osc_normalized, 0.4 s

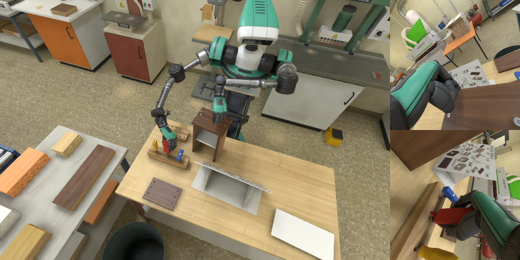R 632 -316 168, 44 -8 -89, 14 99 -2, 40, tips 15 17 124, 21 72 126, 4 73 126, -13 68 122, -27 72 109. L 520 -74 376, 29 7 -95, -92 -24 -30, 0, tips 21 -44 80, 18 -45 123, 6 -44 75, -10 -40 66, -22 -39 60. Base. Camera 1208 29 1209, -58 -18 -80, -33 94 3

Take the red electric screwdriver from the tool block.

[-0.001, 0.002, 0.005, 0.000, 0.000, 0.000, 0.53, 0.006, 0.058, -0.009, 0.000, -0.033, -0.005, -0.002, -0.035, -0.008, 0.002, -0.011, -0.006, -0.001, -0.010, 0.000, -0.004, -0.006, -0.001, 0.000, 0.000, 0.000, 1.00, 0.000, 0.000, 0.000, 0.000, 0.000, 0.000, 0.000, 0.000, 0.000, 0.000, 0.000, 0.000, 0.000, 0.000, 0.000, 0.000, 0.000, 0.000]
